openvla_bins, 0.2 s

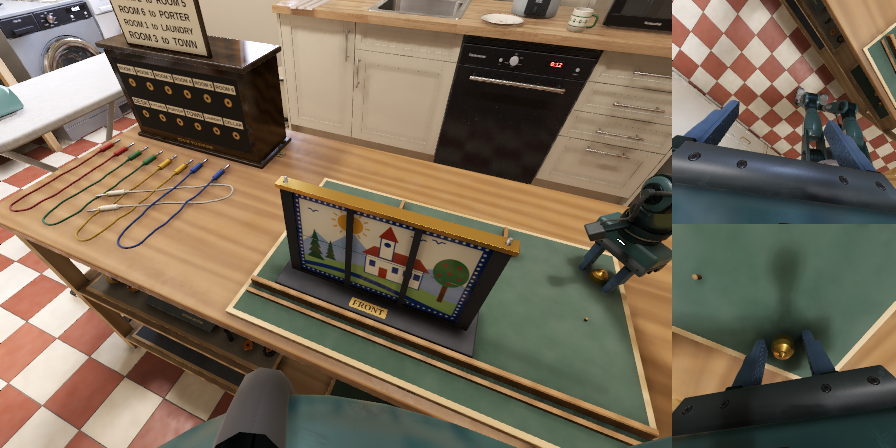R 524 102 649, 0 71 70, -29 -67 68, 46. L -420 53 235, 0 71 71, 98 -14 14, 110. Base. Head -11 45. Camera 1338, 0 -71 -71

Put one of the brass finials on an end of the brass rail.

128 128 128 130 128 128 13 128 128 128 128 128 128 255 128 128 128 128 128
